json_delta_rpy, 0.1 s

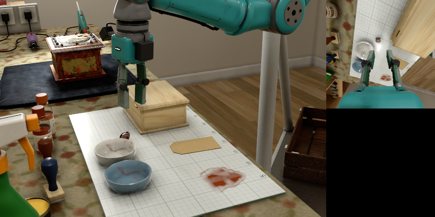R 937 -420 106, 4 -6 -100, -93 37 -6, 32. Camera 1610 -18 401, -83 -41 -38, -43 90 -4

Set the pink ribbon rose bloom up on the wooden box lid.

{"arm": {"position": {"x": 2.4, "y": -4.2, "z": -9.2}, "rotation": {"roll": 0.4, "pitch": 0.9, "yaw": -3.5}}}
